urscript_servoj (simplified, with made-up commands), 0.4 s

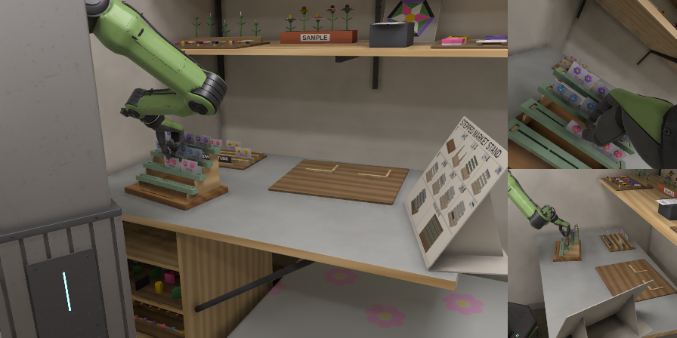R joints -26 48 119 -86 94, 319 -446 135, 3 -8 -100, 35 -93 8, 0, tips 21 37 125, 22 57 126, 6 34 78, -10 33 67. Torso joints 826. Base. Camera -1136 131 559, 82 -50 -30, -53 -85 -3
servoj([-0.4601, 0.8322, 2.0769, -1.5097, 1.6416])
rq_move(255)
set_thumb([0.021, 0.037, 0.125])
set_index([0.022, 0.057, 0.126])
set_middle([0.006, 0.034, 0.078])
set_ring([-0.010, 0.033, 0.067])
set_torso([0.826])
set_base([0.000, 0.000, 0.0000])

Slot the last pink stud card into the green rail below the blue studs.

servoj([-0.4605, 0.8830, 2.1776, -1.6117, 1.6632])
set_thumb([0.021, 0.036, 0.125])
set_index([0.022, 0.058, 0.126])
set_base([0.000, 0.000, 0.0002])
